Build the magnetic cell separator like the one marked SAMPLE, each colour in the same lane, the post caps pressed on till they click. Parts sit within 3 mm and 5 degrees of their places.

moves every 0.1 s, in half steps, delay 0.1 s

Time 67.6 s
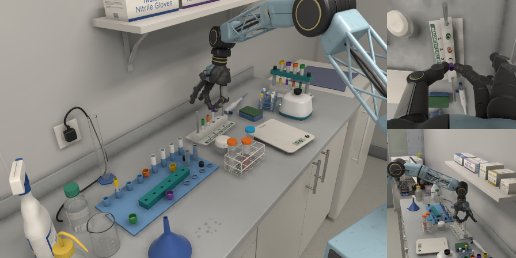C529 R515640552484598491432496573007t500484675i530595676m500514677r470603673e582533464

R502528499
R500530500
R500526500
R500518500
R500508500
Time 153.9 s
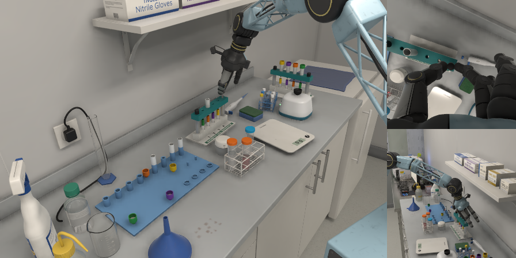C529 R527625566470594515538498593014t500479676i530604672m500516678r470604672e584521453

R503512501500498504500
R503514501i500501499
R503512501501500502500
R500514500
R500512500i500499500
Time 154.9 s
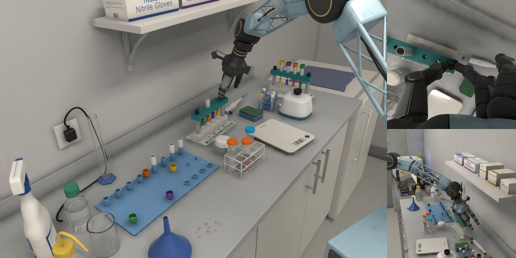C529 R527630566467593515537498593014t500479676i530604671m500516678r470605672e585522454

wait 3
R500500500t500502499m500497499
R500498500t500499500m500499500
Rm500501500
R499498498t500499500
R499494498497500499500t500499500m500501500
R499486498496500498500t500498500m500501500
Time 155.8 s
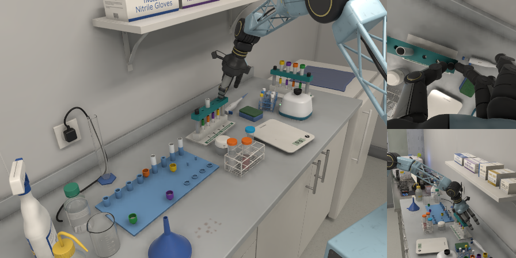C529 R527630566468593515537498593017t500478676i530604671m500518678r470605672e585522454

R500482500496500498500m500502500
R498478501i500501499m500503500r500501499
R501486502497500499500i500510494m500503500r500510493
Ri500513492r500515490
Ri500513491r500514490
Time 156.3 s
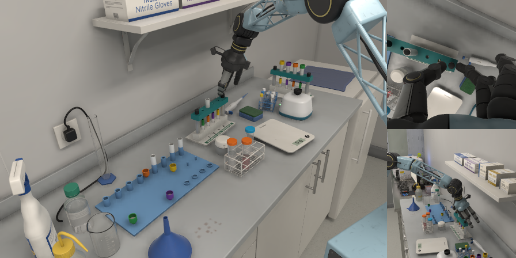C529 R527626566469594512537501593022t500476676i530610668m500521678r470610668e585522454

Ri500511492m500501500r500510492
Rt500502500i500509493m500498500r500507494
R500502500t500505500m500495500
hold
R500502500t500505500m500495500
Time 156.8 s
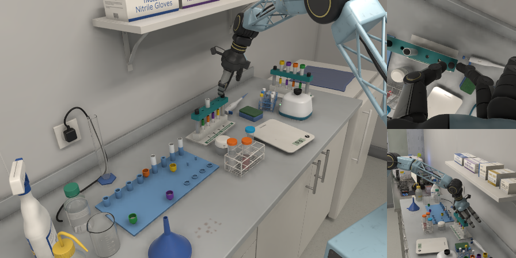C529 R527626566469594512537501593017t500479676i530624657m500519678r470624657e585522454

R500502500t500505500m500495500
Rt500505500m500495500
Rt500505500m500495500e492502495
R500500500t500505500m500495500
R500502500t500505500m500495500
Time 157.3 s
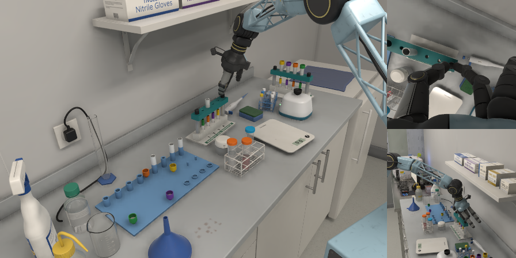C529 R527626566469594512537501593003t500486676i530624658m500512678r470625657e584523454

R500504500t500505500m500499500
R499506498t500505497i500499500m500490495r500498502
R499512498t500513493i500497503m500477488r500494505
R499518498t500522487i500494505m500463477r500493506
R499524498t500523487i500493506m500461475r500492506
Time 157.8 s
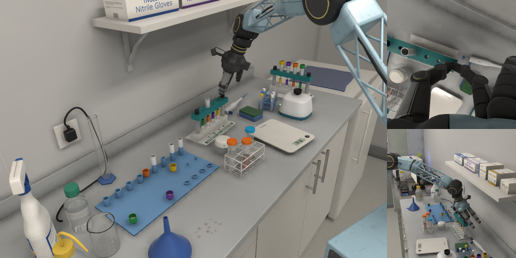C529 R527627566469594513537500593000t500491674i530620661m500509678r470621660e584523454

R499530498t500523487i500492506r500492506
R499532498i500492506r500492506
R498534497i500493505r500492505
Ri500494504r500492505
Ri500497502r500492505
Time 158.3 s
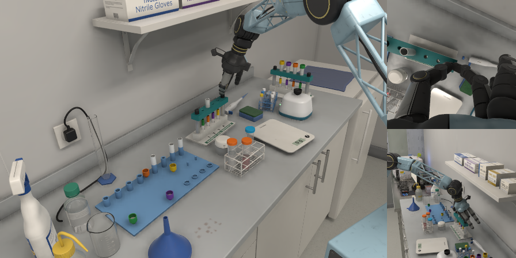C529 R527627566468594513537500593000t500491674i530609669m500510678r470609669e584523454

Ri500498501r500492505
Ri500498501r500492504
R498532497t500522487r500495502
R498526497t500514492i500504497m500472484r500505497
R498516497t500497498i500512491m500494495r500516490
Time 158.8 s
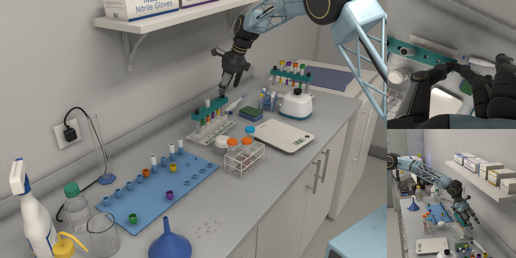C529 R527627566468594513538500593000t500491674i530606671m500510678r470598675e584523454

R498510497t500486501i500517487m500511500r500516490
R500506496t500483502i500514489m500514501r500516489
Rt500482504i500509493m500516503r500512491
Rt500491502r500509493
R500502500t500498501m500502501
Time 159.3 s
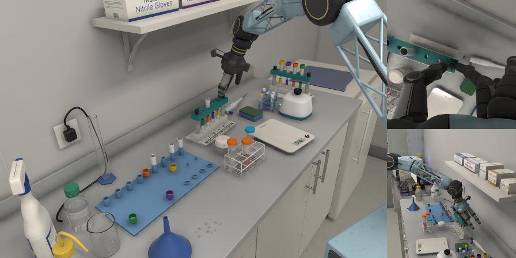C529 R527628566469594512537501593028t500474676i530625657m500525678r470622659e584523454

R500506500t500501500
R500508500
R500508500
hold
hold
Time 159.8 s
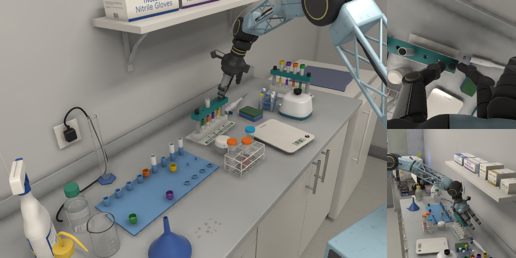C529 R527630566469594512537501593026t500474676i530625657m500524679r470625657e583524455

hold
Rt500504500m500495500
R500502500t500506500m500494500
hold
R500502500t500504499m500494498
Rt500507497i500496503m500488495r500497503
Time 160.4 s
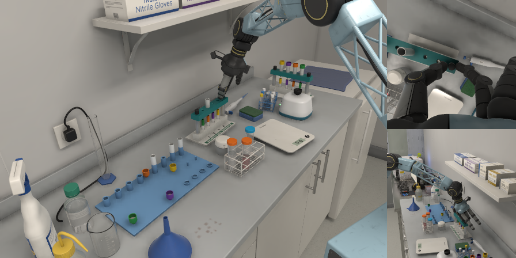C529 R527630566469594512537501593015t500480676i530625657m500518678r470624657e583524455

Rt500501500i500499500m500498500r500500499
R500498500i500501499m500499500r500501499
R502494499t500501500i500502498m500497499r500501499
Rt500505498i500496503m500491496r500496503
R500498500t500506498i500493506m500490496r500493506
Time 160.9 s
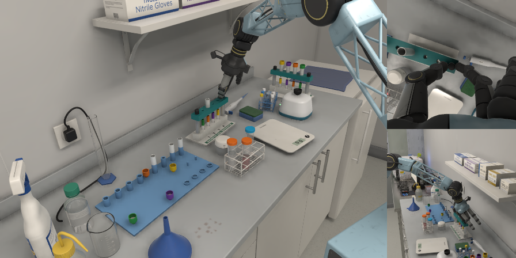C529 R527630566469594512537501593014t500480676i530623658m500518678r470623658e584524455

Rt500505498i500492506m500491497r500492506
Ri500492506r500492506
Rt500503499i500495503m500493498r500495503
R500500500t500501500i500502499m500498499r500502499
R500502500t500499500i500505496m500501500r500505496
hold
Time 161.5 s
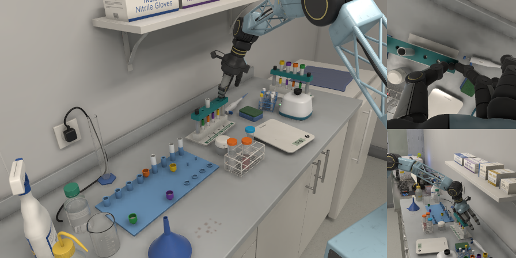C529 R527630566469594512537501593014t500480676i530616664m500518678r470616664e583524455

R500504500t500499500m500501500
R500506500t500499500
R500506500t500498500i500501500m500502500r500501500
Rt500497500
hold
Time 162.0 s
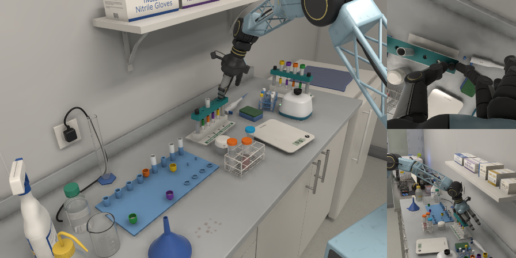C529 R527630566469594512537501593018t500479675i530619661m500520678r470620661e583524455

R500504500502502499500t500497500
hold
Rt500497501
Rt500498501i500506495m500498500r500505495
R500502500t500502501m500496500
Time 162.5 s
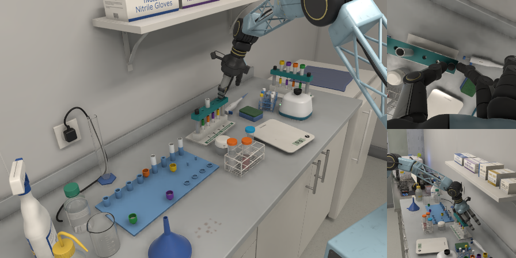C529 R527630566469594513538500592020t500478675i530619661m500521678r470619662e583524455

hold
Rt500500501i500501499m500499500
Rt500503499i500499501m500492497r500499501
Rt500509497i500495504m500483493r500496504
Rt500513495i500492507m500478491r500493506
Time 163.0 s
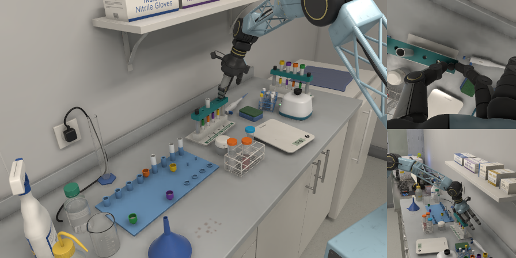C529 R527630566469594513538500592014t500480675i530623658m500516678r470623658e583524455

R499500498i500493506m500481492r500492506
R501498497i500492506r500492506
Rt500508497i500491506m500485494r500492506
Rt500507498i500492505m500488496r500492505
Ri500492505m500486495r500492505
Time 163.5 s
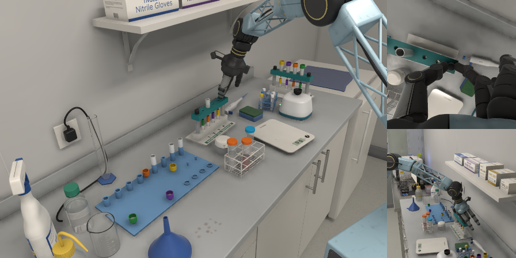C529 R527630566469594513538500592013t500480675i530610668m500516678r470611668e583524455

R500498500t500508497i500492505m500485494r500492505
R500498500i500492505m500486494r500492505
R500496500t500506498i500493504m500489496r500492504
Rt500503499i500496502m500494498r500492504
Rt500502499i500500499m500495498r500498501
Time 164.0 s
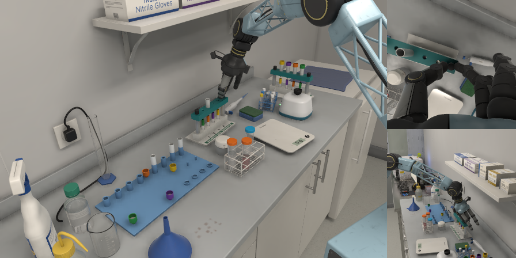C529 R527630566469594513538500592013t500480675i530600675m500516678r470599674e583524455

Rt500503499m500494498r500502499
Ri500501499m500493497r500502499
Rt500505498i500498501m500491497r500499500
Rt500504498m500493497
R501496497t500501499i500499500m500498499r500500501
R501494497t500499500i500501499m500501500r500501500
Ri500502499
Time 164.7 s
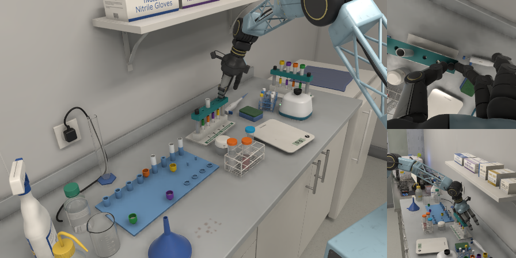C529 R527630566469594513538500592015t500480675i530598674m500518678r470599675e583523454

R500498500t500498501m500501500
hold
R500498500t500496500m500503500
R500482500501498502500t500495500i500508496m500506500r500509495
R498466497501496502500i500514491r500516490
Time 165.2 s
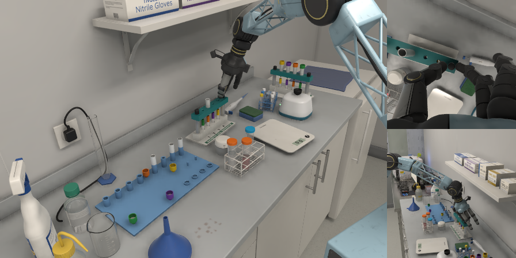C529 R527628566469594513538500593022t500476676i530602673m500521678r470600674e584523454

R491456482502488506500i500516489r500518488
R480456465502476511500i500514490r500515490
R470466450503466512500i500511492r500510493
R458478439503456515500r500507495
R446492430502450518500i500504497r500503497
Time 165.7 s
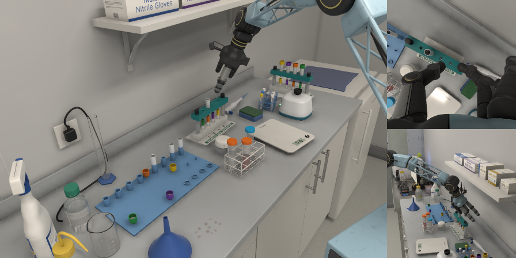C529 R519618555457590506513500599028t500474676i530623659m500525678r470622659e591517450

R441504426499448517500
R430518421498446511500
R421530418499446506500r500501499
R417542420500446496500
R423546426503448486500e436538508
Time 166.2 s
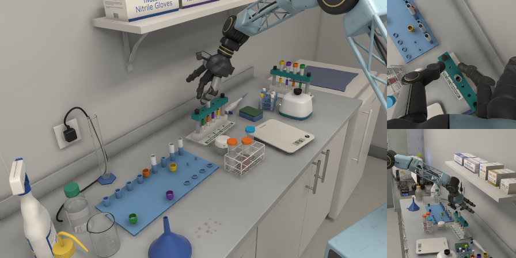C529 R498625531457588481459500591028t500473676i530625657m500525678r470624657e588520454

R435548440511456476500e422532491
R449542450518462469500
R468532461525466465500
R479528468529470464500
R483520470534472464500
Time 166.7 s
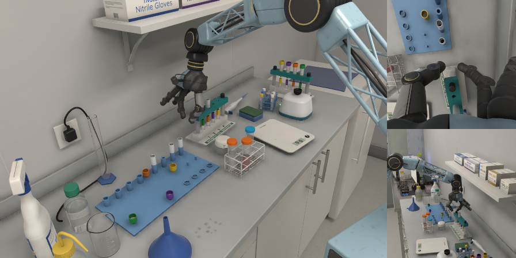C529 R489635521487598488432500574028t500474676i530625657m500525678r470624657e569526447

R486514471537474464500
R486508467538474466500
R484504460540472470500
R480500458542470473500
R479498456539470475500
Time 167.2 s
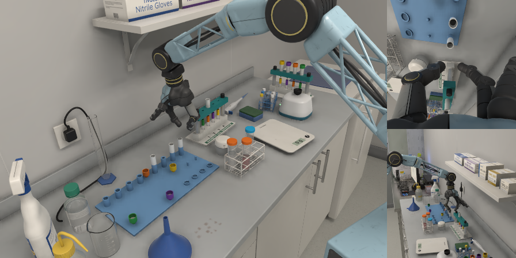C529 R485637512514596523415500553028t500474676i530625657m500525678r470624657e555525425

R481500460533474481500
R484504465529480486500
R491512475521486491500
R496520486511492495500
R501516497
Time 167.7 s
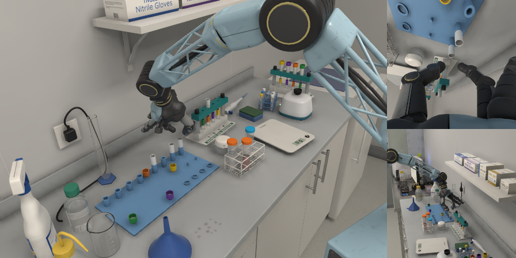C529 R481639505519587546407500538028t500474676i530625657m500525678r470624657e549524410

R500508500
hold
hold
hold
R501510502
R501520502
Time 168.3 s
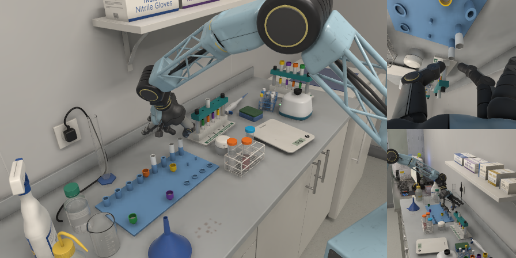C529 R481641505519587546407500538028t500474676i530625657m500525678r470624657e548525410

R501528502
R500528500
R500526500
R500522500
R501514502
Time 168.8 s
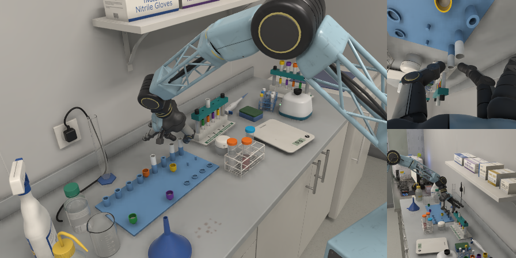C529 R481648505519587546407500538028t500474676i530625657m500525678r470624657e545528411

R502506499
R502502499
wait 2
Rt500503500m500496500
R500502500t500505500m500494500
hold
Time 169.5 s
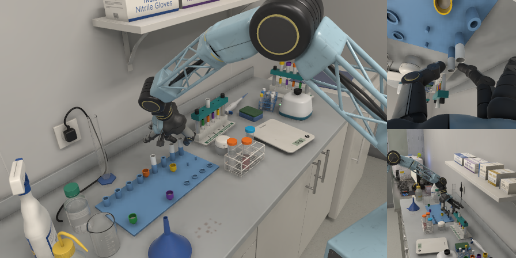C529 R481649505519587546407500538025t500475676i530625657m500523678r470624657e545528411

R503500501t500505500m500494499
Rt500505500m500494500
Rt500505500m500495500
Rt500501500m500497499
Rt500504498i500497502m500491496r500496504
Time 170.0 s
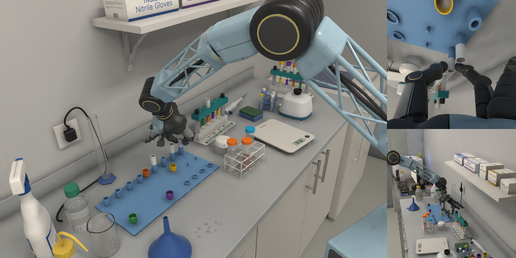C529 R482649505519587546407500538014t500480676i530625657m500517679r470624657e545528411

R500498500t500508496i500493506m500486493r500493506
R500494500t500509496i500493506m500486494r500493506
R502480499t500510496i500492506m500486494r500492506
R502466499i500492506m500486495r500492506
R502454499i500492506r500492506
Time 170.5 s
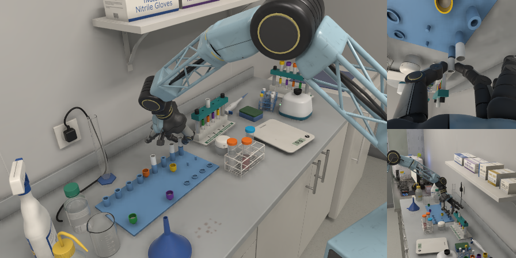C529 R482646505519587546407500538012t500480675i530615665m500516678r470616664e546526411

R501450502i500492505r500492505
R509444506500498500500i500492505r500492505
R519442511500496500500t500509497r500493504
R541438526500492500500i500494503r500493504
R561440539498488501500
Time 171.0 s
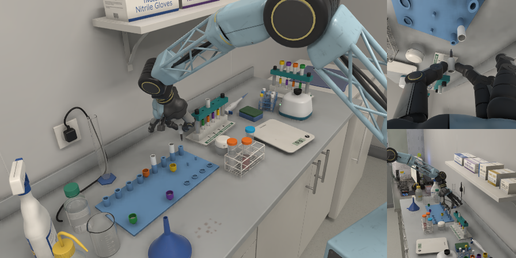C529 R484632506518587547406500535012t500481675i530605672m500516678r470604672e555518410

R575444554497484502500i500495503r500495502
R583448566498480501500i500495502
R578446573498478501500r500497501
R567444578498476501500r500496501
R555444586501476502500i500498501
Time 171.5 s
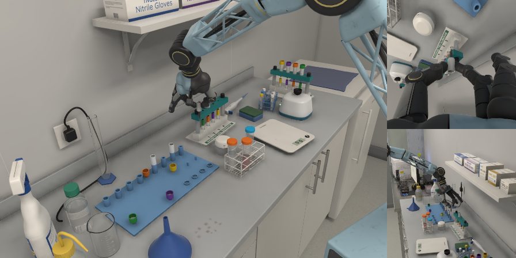C529 R506615525507588547401499515012t500481675i530596675m500516678r470596675e575507417

R547450591503478501500
R536470589503480501500
R526492581503482501500
R517518563501486502500
R509532544501490502500
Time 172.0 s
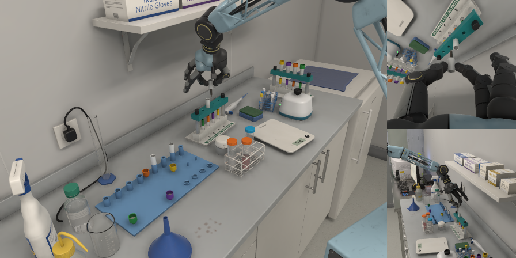C529 R514609546498587549400499498012t500481675i530595676m500516678r470594676e582508428

R506538525503494501500
R501534509
R502522499
hold
R500502500
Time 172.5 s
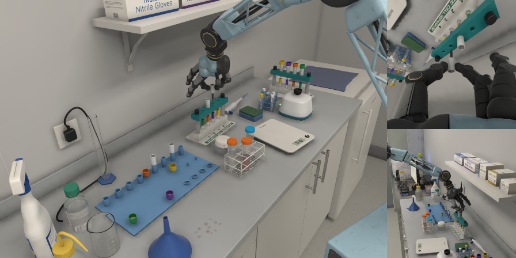C529 R515617551496587549400498495012t500481675i530595676m500516678r470594676e581510431

R500500500
hold
hold
R502508499501500502500
R500518500
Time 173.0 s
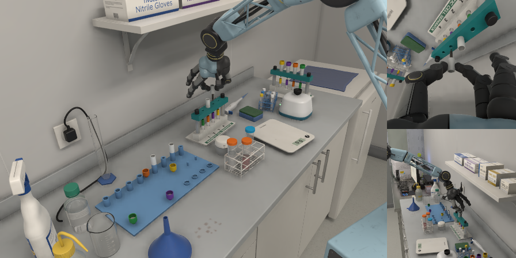C529 R515617551496587550400498495012t500481675i530595676m500516678r470594676e581510431

R501520502501500502500
R503520501
R502524499
R500532500
R500534500
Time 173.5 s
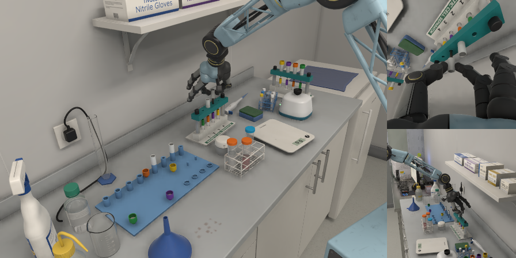C529 R515623551495586550400497495012t500481675i530595676m500516678r470594676e579511432

R500530500
R500520500
R500510500
hold
hold
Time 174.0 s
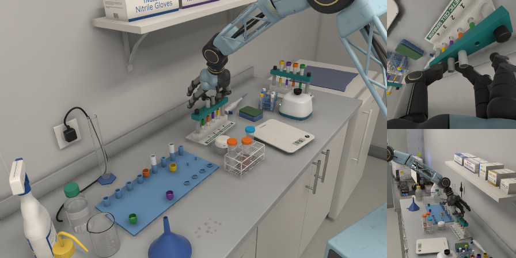C529 R515629551495586550400497495012t500481675i530595676m500516678r470594676e577513433

hold
Rt500507498m500489496
R500500500t500502500m500496499
Rt500499500m500501500
hold
R500500500t500499500m500501500
R500496500
R500482500t500497500i500504498m500504500r500504498
